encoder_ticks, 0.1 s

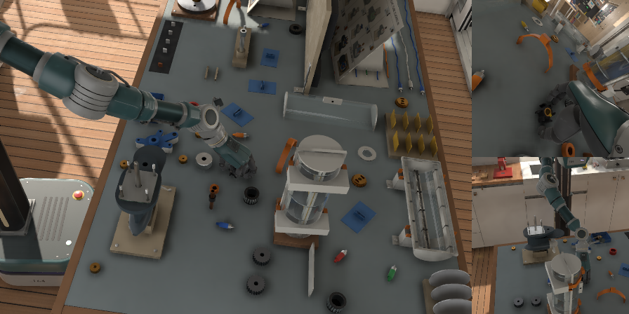R joints 71 20 -115 45 -129 36 -101, 719 -183 19, 1 -3 -100, 96 -29 2, 53, tips 15 12 124, 24 81 125, 6 81 125, -10 40 66, -21 39 60. Torso joints 832. Camera 596 -1042 1163, 9 62 -78, 100 -3 9
2852,2271,738,2563,579,2458,894,53,15,12,124,24,81,125,6,81,125,-10,40,66,-21,39,60,832

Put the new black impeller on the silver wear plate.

2851,2269,738,2561,578,2457,895,52,15,15,124,24,79,125,6,78,125,-10,40,66,-21,40,59,832
